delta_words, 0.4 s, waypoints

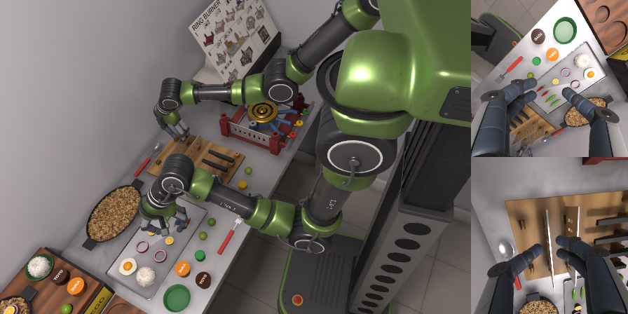R -307 1070 900, 14 99 -7, 87 -16 -48, 20, tips 0 -19 145, 12 18 146, -12 18 146. L -268 938 471, 0 100 0, -96 0 -26, 39, tips 0 28 145, 12 -28 146, -12 -27 147. Base. Camera 2011, -7 80 59, 100 9 0

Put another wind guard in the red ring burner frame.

R right 4 down 13 away 1 tipnear 1 open 1t500500500i500500500m500500500 L tipaway 0t500500500i500500500m500500500 B500500500
